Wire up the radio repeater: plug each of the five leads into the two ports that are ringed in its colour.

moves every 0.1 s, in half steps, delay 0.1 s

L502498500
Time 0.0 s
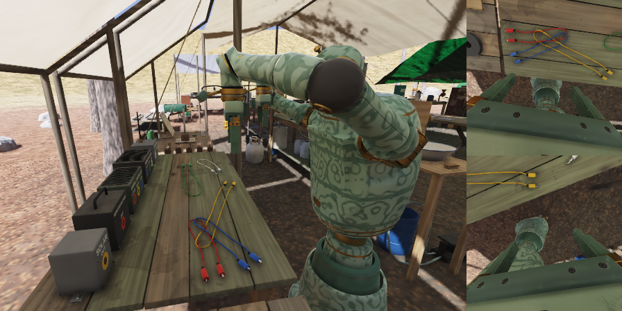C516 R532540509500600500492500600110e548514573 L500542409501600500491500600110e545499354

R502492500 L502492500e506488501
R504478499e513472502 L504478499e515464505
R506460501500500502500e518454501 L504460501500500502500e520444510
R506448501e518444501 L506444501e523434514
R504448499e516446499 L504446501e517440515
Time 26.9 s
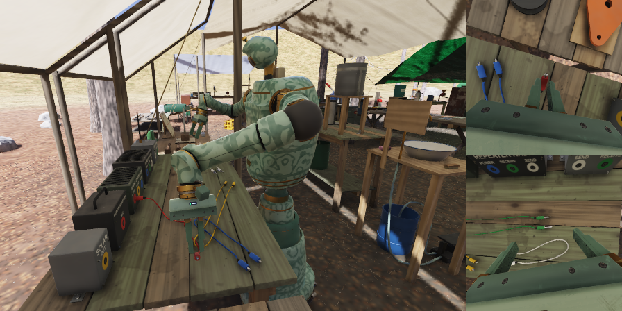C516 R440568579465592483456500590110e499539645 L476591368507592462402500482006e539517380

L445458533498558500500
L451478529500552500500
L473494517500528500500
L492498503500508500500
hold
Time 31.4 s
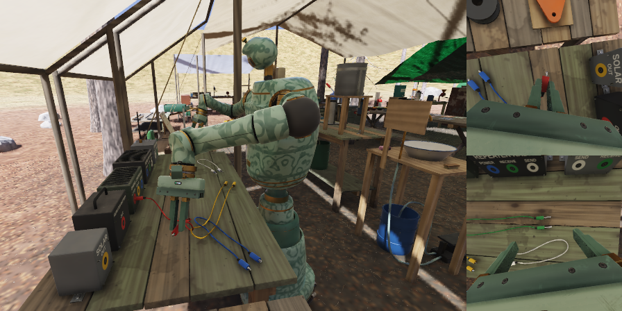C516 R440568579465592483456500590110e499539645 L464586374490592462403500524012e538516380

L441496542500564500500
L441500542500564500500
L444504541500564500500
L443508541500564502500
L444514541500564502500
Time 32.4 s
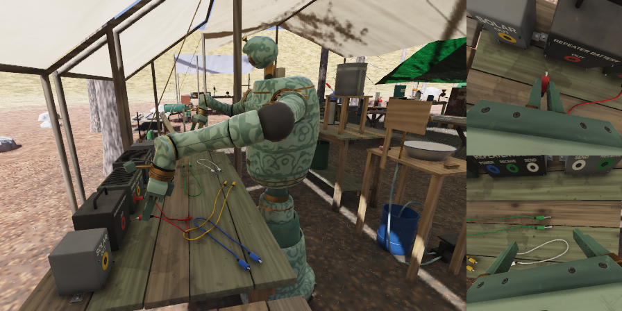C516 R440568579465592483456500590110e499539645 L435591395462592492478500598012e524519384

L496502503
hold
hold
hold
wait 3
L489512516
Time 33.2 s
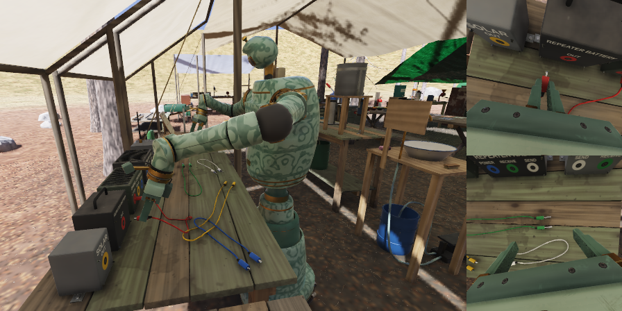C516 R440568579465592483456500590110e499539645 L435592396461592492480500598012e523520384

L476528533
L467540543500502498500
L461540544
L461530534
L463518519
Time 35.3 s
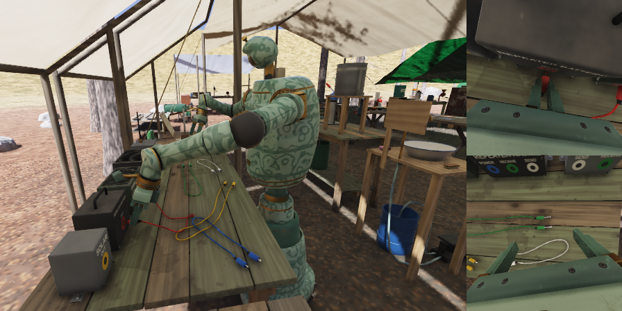C516 R440568579465592483456500590110e499539645 L422602405462592493481500598012e508525392

L491500498
L489498498
L487498498500500500500
L485500497
L487500494
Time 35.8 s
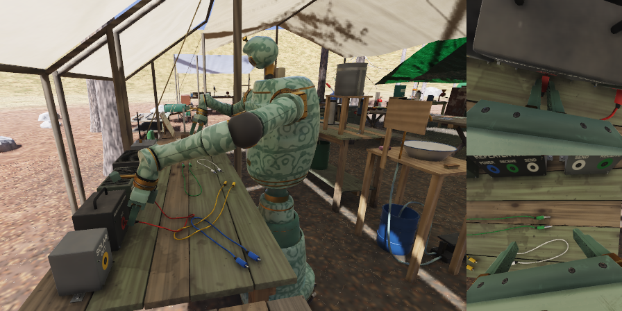C516 R440568579465592483456500590110e499539645 L420602405462592493480500598012e506526394

L485500495
L483500495
L483500495
L480500493
hold
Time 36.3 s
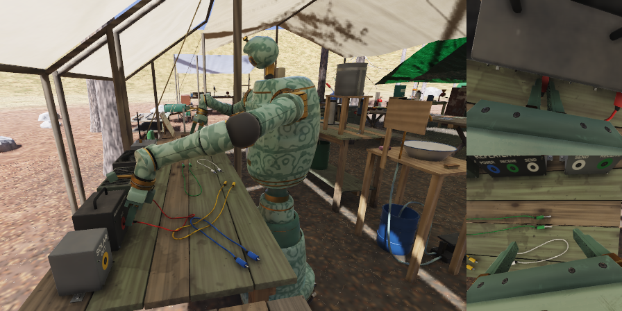C516 R440568579464592483456500590110e499539645 L419602405463593493481500598012e505526395

hold
L489500496
L497498496
L502498500
L504498501e505492495
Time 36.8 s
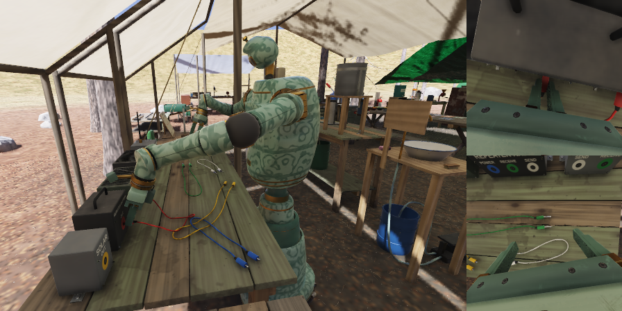C516 R440568579465592483456500590110e499539645 L419602405462592493481500598012e506526394

L504498501
hold
hold
L504498501500500500518
hold
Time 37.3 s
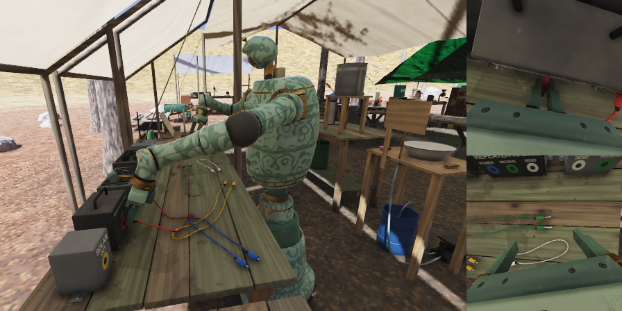C516 R439568579465592483456500590110e499539645 L419602405461592492480500598012e506525394

hold
hold
L506488501
L515466503500502500500
L532448520500510500500
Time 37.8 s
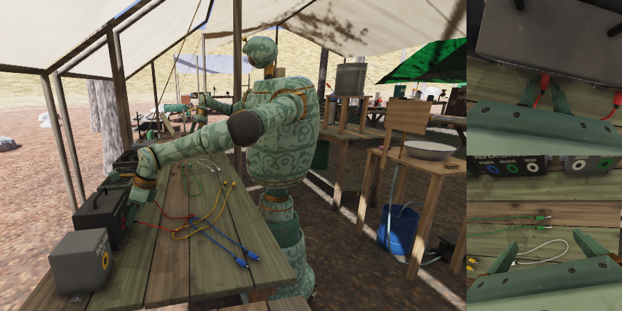C516 R439568579465592483456500590110e499539645 L420600405461592492480500598030e507524393

L551442545500524500500
L562456574500540500500
L566482592500552498500
L566502602500558498500
L566510604500562498500
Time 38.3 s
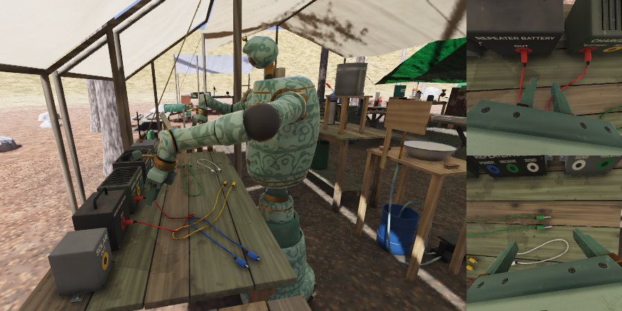C516 R440568579465592483456500590110e499539645 L434590421461592504511500599030e517520387

L571510607500564500500e509502496
L570510605502562500500
L570510605502562498500
L570510605500562498500
L570510605500562500500
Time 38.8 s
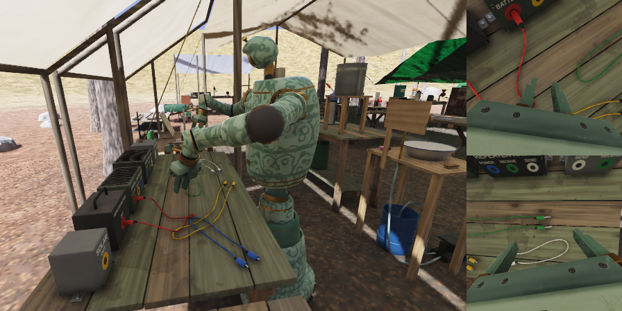C516 R440568579465592483456500590110e499539645 L452593448469592524562500579030e519521386

L570508603500562500500
L572510601500562498500
L572510601500562498500
L572510601502560498500
L572508601502560498500e437510544
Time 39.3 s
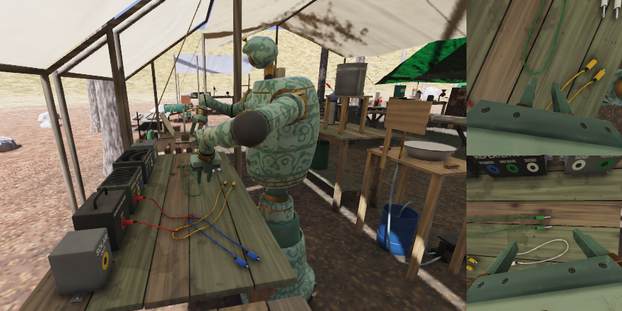C516 R440568579465592483456500590110e499539645 L470595474486592536594500535030e511524391

L573508598500562500500
L571508597500560500500
L562506582500552500500
L546504561500538500500
L527502534500522500500
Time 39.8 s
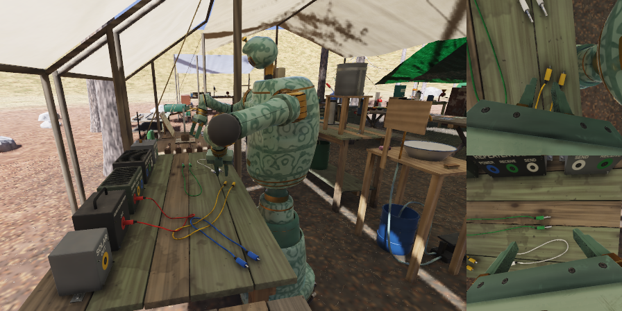C516 R440568579465592483456500590110e499539645 L488597498506592538599500484030e494528405

L511502514
hold
hold
hold
hold
L500512500
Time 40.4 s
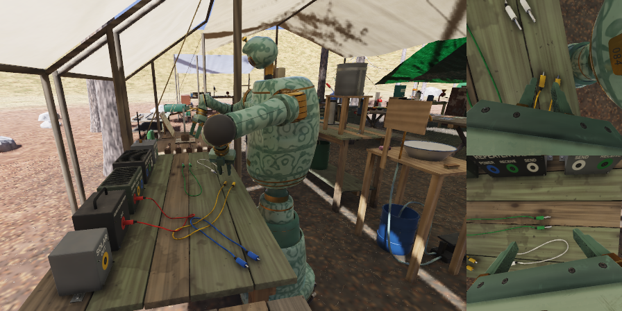C516 R440568579465592483456500590110e499539645 L490597501509592538597500478030e490529410

L500526500502498500500
L500538502502496500500
L500542500500494500500
L500540500500494500500
L500534502
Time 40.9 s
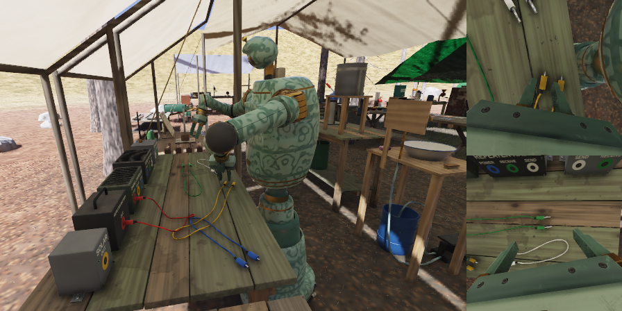C516 R440568579465592483456500590110e499539645 L490606501508592539598500481030e492536410

L500524500500498500500
L500514500
hold
L500502500
hold
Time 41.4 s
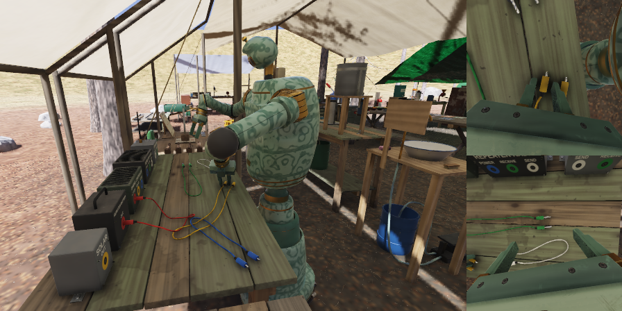C516 R440568579465592483456500590110e499539645 L490610501508592539598500482030e492538411

L500500500500500500470
hold
hold
hold
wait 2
L493476495500496500500
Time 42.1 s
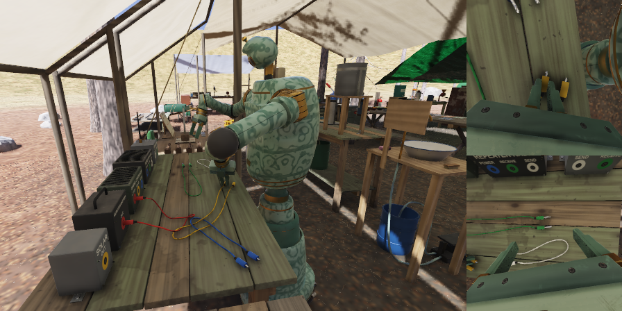C516 R440568579465592483456500590110e499539645 L490610501508592539598499482012e492538411

L483452487500492500500
L470424479500484500500
L460408471500476500500
L446410463500464500500
L437430459500452500500
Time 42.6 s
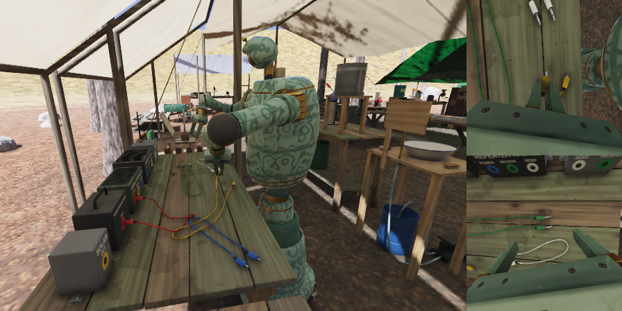C516 R440568579465592483456500590110e499539645 L483594496502592539600500496012e493528406

L432454454500444500500
L432474454500440500500
L430488452500440502500
L430492450500440502500
L432496450500440500500
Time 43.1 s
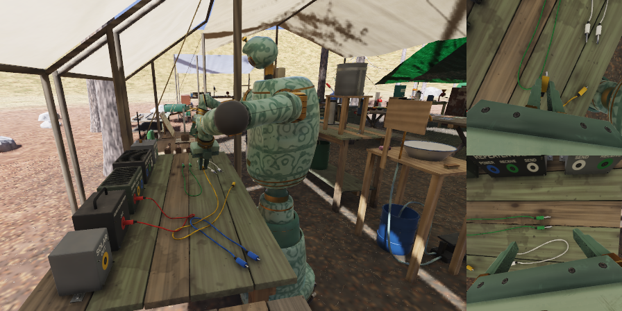C516 R440568579465592483456500590110e499539645 L465585484482592535589500546012e499519399

L432498450500440500500
L432500450500438502500
L434502449500440502500
L433504447498440500500
L433508447500438500500
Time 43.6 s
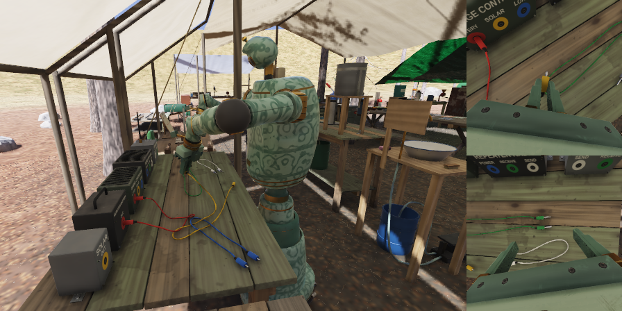C516 R440568579465592483456500590110e499539645 L446585471466592521552500585012e500518398

L436512449500440500500
L436514449500440500500
L436518449498438500500
L440520450498442502500e471500530
L452516460500454502500
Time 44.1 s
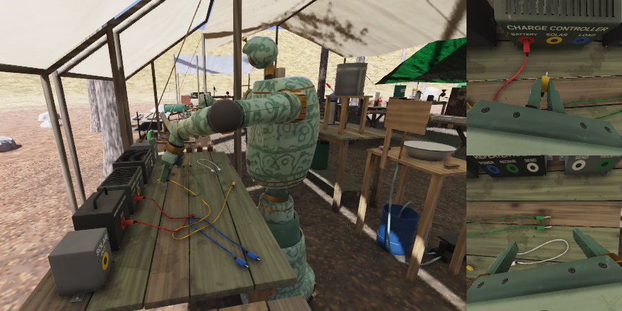C516 R440568579465592483456500590110e499539645 L429590458461592500500500600012e495518403

L469510473500468502500
L486506488500484500500
hold
L502498500
L502498500
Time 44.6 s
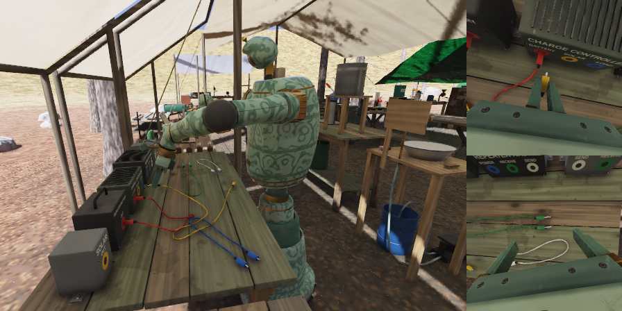C516 R440568579465592483456500590110e499539645 L423592453462592492480500598012e491518407

hold
hold
hold
L489512516
L476528533
L466538547
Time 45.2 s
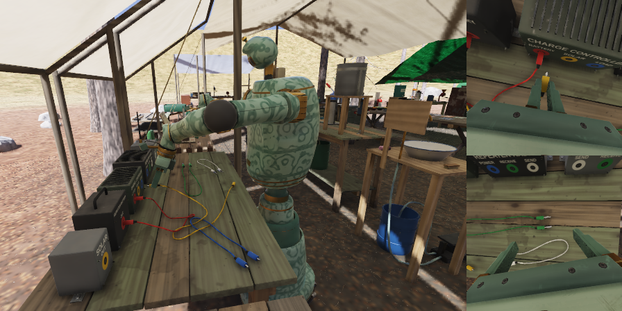C516 R440568579465592483456500590110e499539645 L423593454462592492480500598012e491519408

L462538548
L462530536500500502500
L463518519
L475508507
L486502501
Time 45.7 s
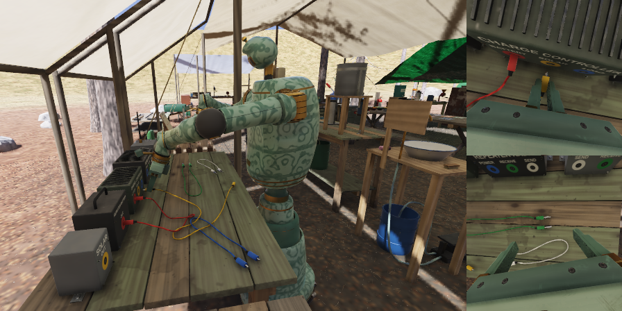C516 R440568579465592483456500590110e499539645 L413601463462592492480500598012e483526420

hold
L498498498
hold
hold
hold
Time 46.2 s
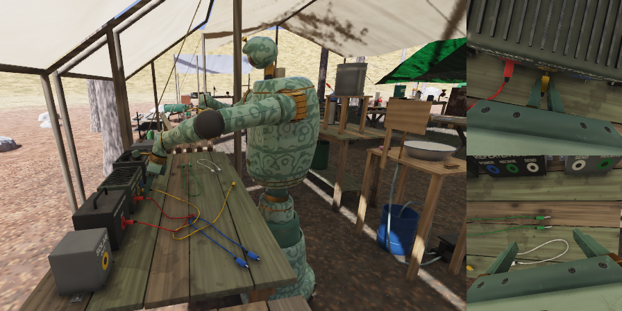C516 R440568579465592483456500590110e499539645 L411602463461592492480500598012e482526421

L498500498
L493500497
L491500498
L491498498
L491498498
L489498498
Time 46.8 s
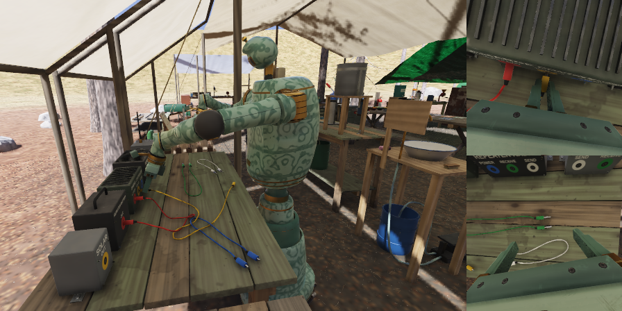C516 R440568579465592483456500590110e499539645 L409602463462592492480500598012e482527423

L487498496
L483498495
L481498495
L479500494
L476500492
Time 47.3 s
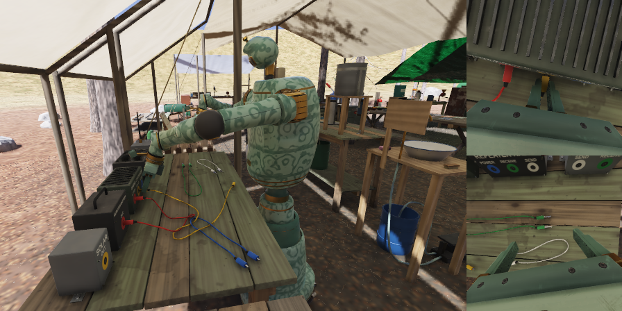C516 R440568579464592483456500590110e499539645 L408602463463593493480500598012e481527424

L474500493
hold
hold
hold
L489498496
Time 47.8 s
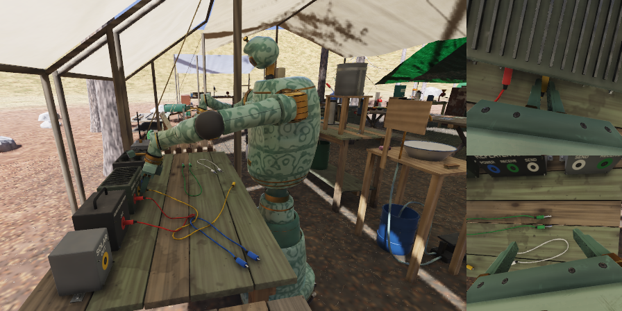C516 R440568579464592483456500590110e499539645 L407602463463593493480500598012e481528424

L496498499
L502498500
L504498501
L504498501
hold
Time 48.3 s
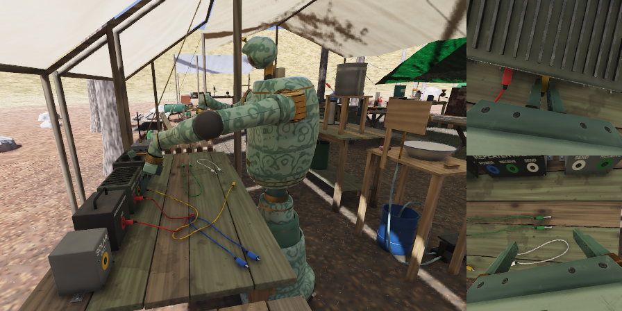C516 R439568579465592483456500590110e499539645 L407602463462592492480500598012e481527423

hold
L502498500
hold
hold
hold
L502498500
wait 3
L502498500500500500518
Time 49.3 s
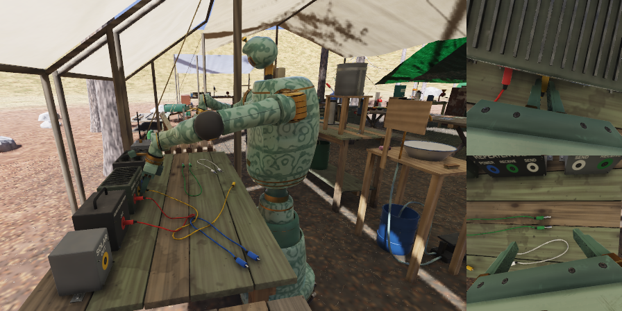C516 R440568579465592483456500590110e499539645 L407602463461592492480500598012e482527423

hold
hold
hold
L502494500
L514472501
L531450500500506500500
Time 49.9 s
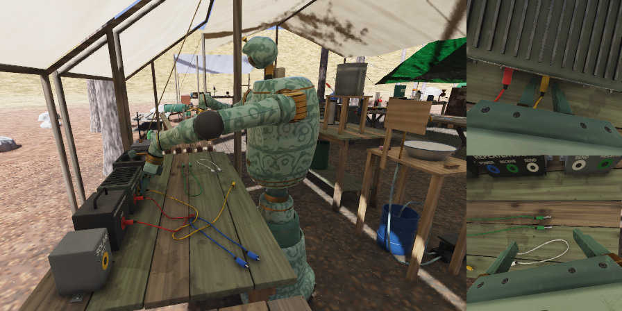C516 R440568579465592483456500590110e499539645 L408601463461592492480500598030e482526422

L549442491500526500500
L559448479500544500500
L561470468500558500500
L559492465500564498500
L558504461500566498500
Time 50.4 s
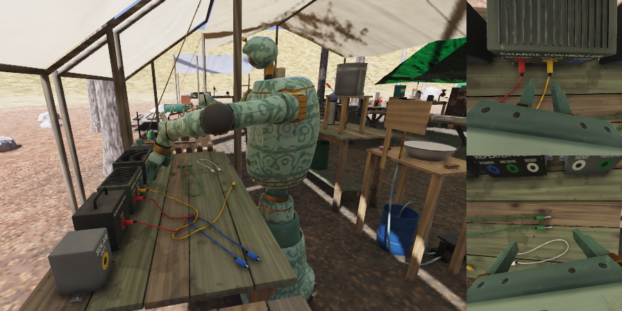C516 R440568579465592483456500590110e499539645 L421589458461592505513500599030e494521404

L556506461500566500500
L558506461500568500500
L560504460500568500500
L560504460500566500500e556500463
L560504460500566500500
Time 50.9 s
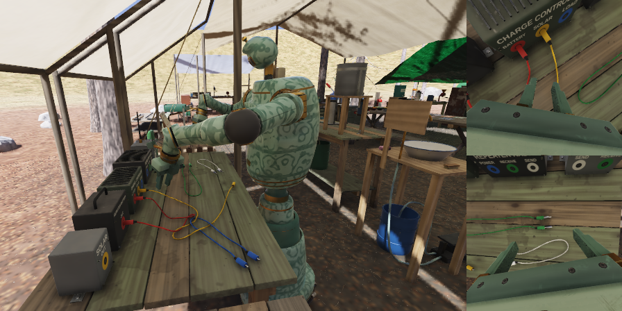C516 R440568579465592483456500590110e499539645 L434591448469592525563500578030e508524392

L559504458500568500500
L559506458498566500500
L561506456498568500500
L561504456498568500500
L561504456500566498500
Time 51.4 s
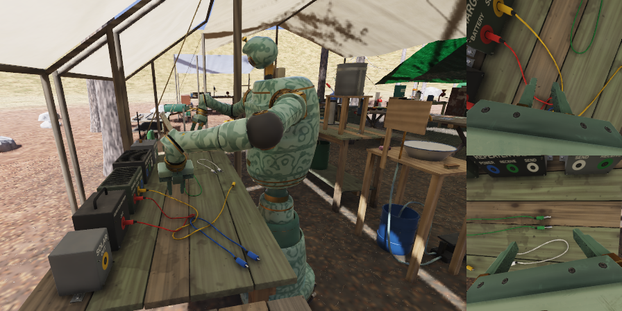C516 R440568579465592483456500590110e499539645 L450592437488592538596501530030e520525386

L561504456500566498500
L561506454500566500500
L561506454498568500500
L560504452498568500500
L560504452498566500500
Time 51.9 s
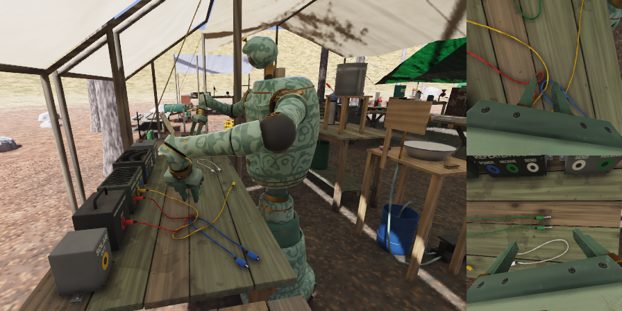C516 R440568579465592483456500590110e499539645 L467593424513592537594501465030e527525383

L560504450498566500500e515494495
L560506450500566498500e517494495
L560504450500566498500e519494494
L560506450498566500500
L558504449498566500500
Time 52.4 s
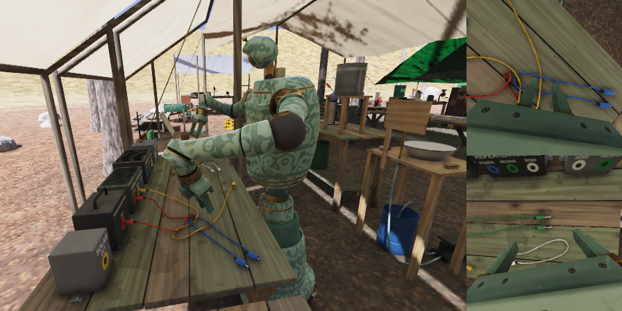C516 R440568579465592483456500590110e499539645 L482594411532592523558501418030e533524381

L558504449498566500500
L556504449500566498500
L556504449500564498500
L554504449498564500500
L554504449498566500500
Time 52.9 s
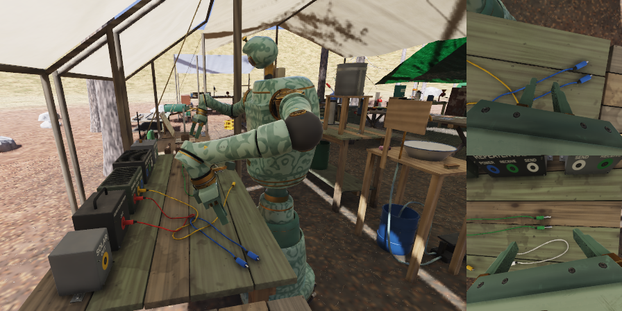C516 R440568579465592483456500590110e499539645 L495595399539592503507501400030e541524380

L555504447500566500500
L553504447500566500500
L551506448500566500500
L548504452498564500500
L538502462500550500500
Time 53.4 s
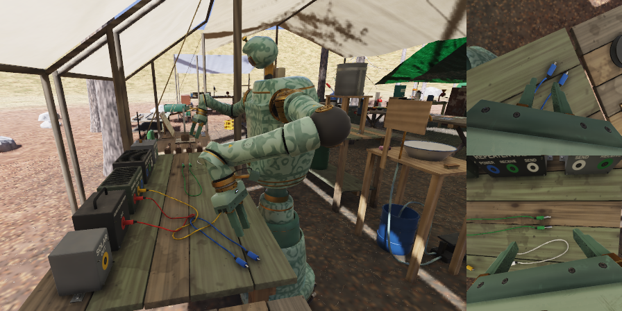C516 R440568579465592483456500590110e499539645 L509597385534592481450500413030e556521379

L526502477500532498500
L512502490500516498500
L504500497
hold
hold
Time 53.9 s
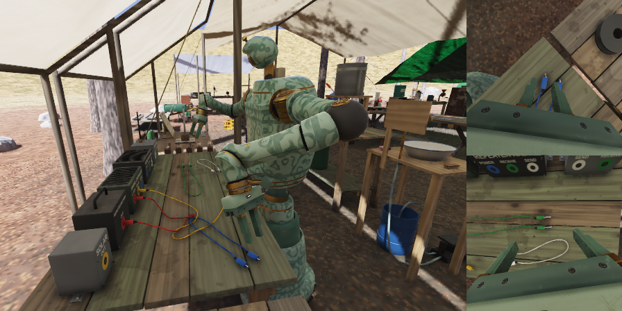C516 R440568579465592483456500590110e499539645 L515597380528592472429501429030e564518380

hold
L500500500
hold
L500500500
hold
L500500500
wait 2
L498514500500498502500
L496528499
L495538497
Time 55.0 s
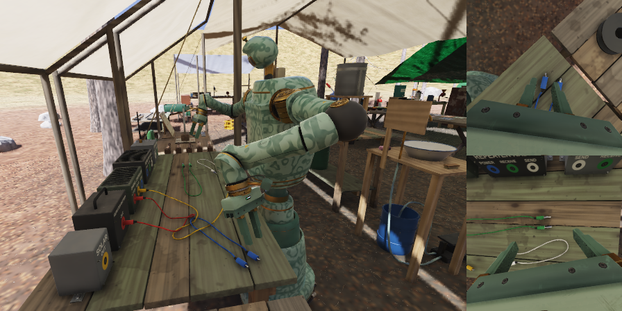C516 R440568579465592483456500590110e499539645 L514599379528592473430500429030e563518380

L496540499498498502500
L498540500
L498534500
L500524500
L500514500
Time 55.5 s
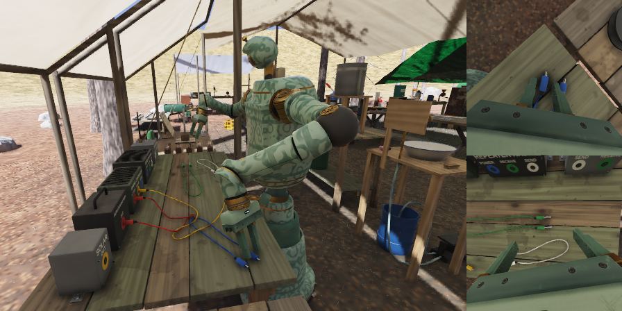C516 R440568579465592483456500590110e499539645 L514609379528592473431499428030e559521379

hold
hold
L500500500
L500500500500500500469
hold
hold
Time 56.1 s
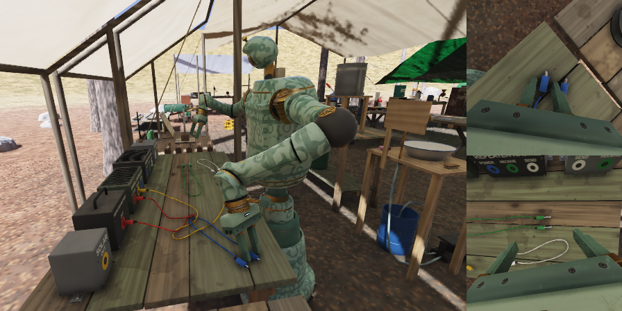C516 R440568579465592483456500590110e499539645 L513610379527592473431499428016e558522379

hold
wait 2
L492478512500494500500
L480454524500484500500
L463426541500472500500
L453414553502462498500
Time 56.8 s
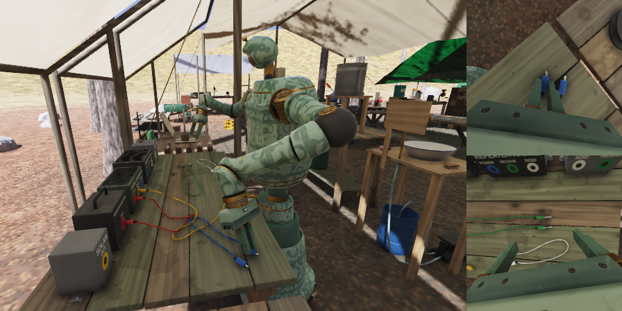C516 R440568579465592483456500590110e499539645 L511604382529592475436499423012e556521379

L448420558502448498500
L450438558502440498500e439496499
L451456556500436500500
L451468556500434500500
L453480555502434500500
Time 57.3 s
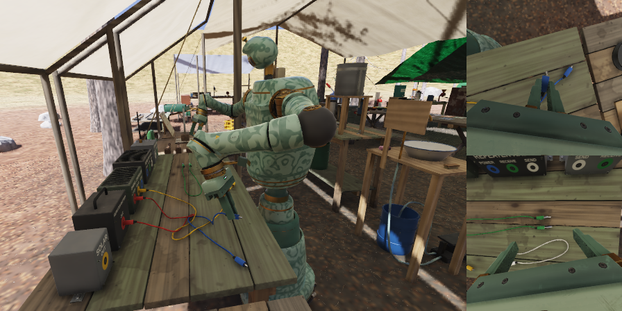C516 R440568579465592483456500590110e499539645 L498588397538592492481499402012e542521379

L455486553502434500500
L455492551500434500500
L453494553500436500500
L451496554500436500500
L451498552500436502500
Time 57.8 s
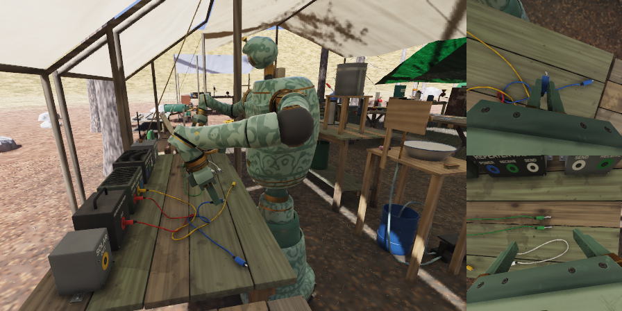C516 R440568579465592483456500590110e499539645 L485585411537592515539499408012e532521381

L450498550500434502500
L450498550502436502500
L448498550502434502500
L448498550500434500500
L448498548500434500500e483496505
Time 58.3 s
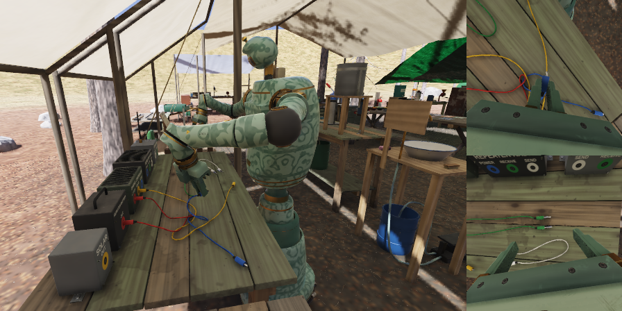C516 R440568579465592483456500590110e499539645 L472585425522592533584500445012e527522383

L448498550500434502500e483494505
L446498549500434502500
L448498546502436502500
L448498546502436502500
L447498544500434502500
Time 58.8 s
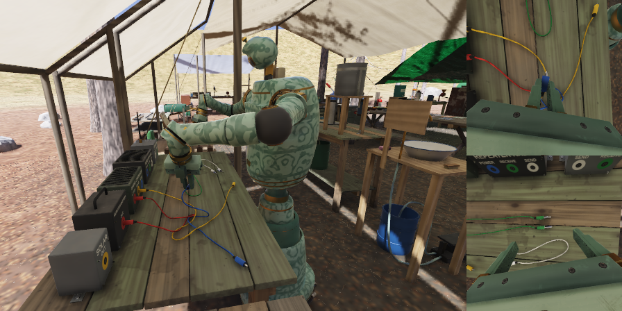C516 R440568579465592483456500590110e499539645 L460585436502592539600499496012e523521384

L447498544500434500500
L447500544500434500500
L449504544500436502500
L449506544500434502500
L449508542500434500500
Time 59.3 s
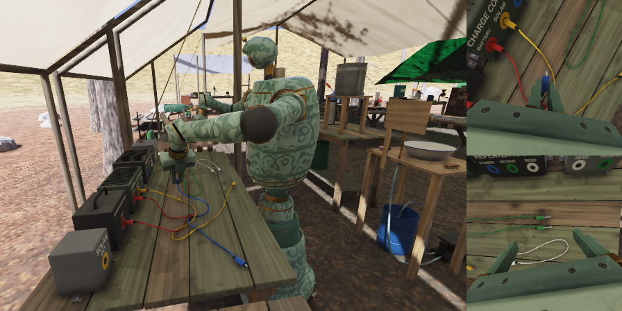C516 R440568579465592483456500590110e499539645 L444585449478592532582500557012e512521389

L449508542500434500500
L450510540500434502500e441488542
L450510540500434502500e436490550
L452512539500434500500
L452514539500434500500
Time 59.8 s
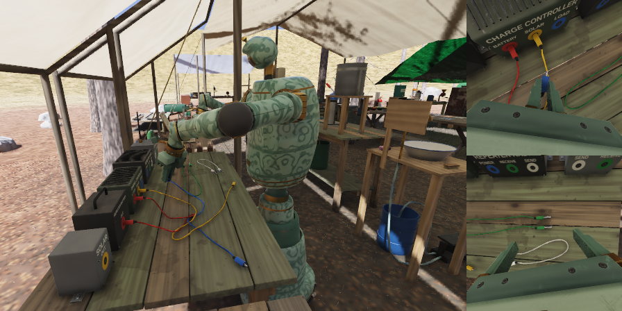C516 R440568579465592483456500590110e499539645 L433588459464592517542500591012e500519398

L452512539500434500500
L456510539500436500500
L467508529500450502500
L479506520500466502500
L492502510500482500500
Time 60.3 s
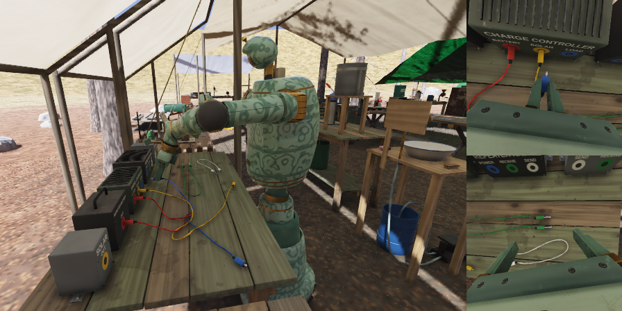C516 R440568580465592483456500590110e499539645 L420591469461592494486500599012e484520418

L498500502
hold
hold
hold
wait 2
L489512516
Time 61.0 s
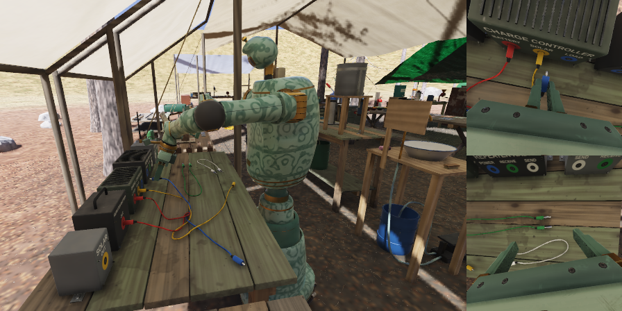C516 R440568579465592483456500590110e499539645 L420592470462592492481500598012e483520419

L476528533500500502500
L468538547500498502500
L464538547
L461530534
L465518519
